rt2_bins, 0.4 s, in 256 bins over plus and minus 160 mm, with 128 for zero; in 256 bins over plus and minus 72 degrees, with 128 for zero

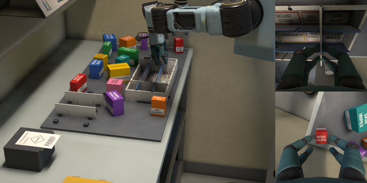R 552 -341 114, 1 0 -100, 72 69 1, 44, tips 19 -30 131, 19 30 131, -19 31 131, -19 -31 131. L 483 -58 76, -22 -5 -98, 35 -94 -3, 0, tips 19 6 129, 19 -7 130, -19 -7 130, -19 7 130. Base. Camera -385 1480 810, 48 -75 -45, -84 -54 0

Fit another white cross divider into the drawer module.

0 128 128 128 128 128 128 152 128 128 128 128 128 128 128 128 128 128 128 128 128 128 120 128 128 128 255 128 128 128 128 128 128 128 128 128 128 128 128 128 128 128
